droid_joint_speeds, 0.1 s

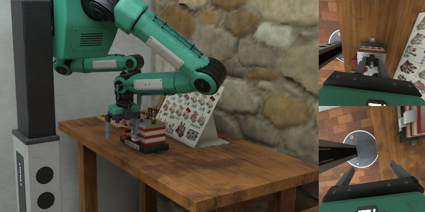R joints 48 32 -116 130 -153 73 22, 198 -65 946, -1 19 -98, 100 0 -1, 110. L joints 20 41 -53 119 40 -96 143, 398 192 978, 0 0 -100, 100 -10 0, 34. Torso joints 896. Base. Camera -639 -1700 1457, 51 83 -21, 85 -53 0

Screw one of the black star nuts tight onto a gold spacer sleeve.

[0.00, 0.00, 0.00, 0.00, 0.00, 0.00, 0.00, 0.00, 0.34, 0.19, -0.44, 0.00, 0.19, 0.23, -1.73, 0.78, 0.001, 0.000, 0.000, 0.00]
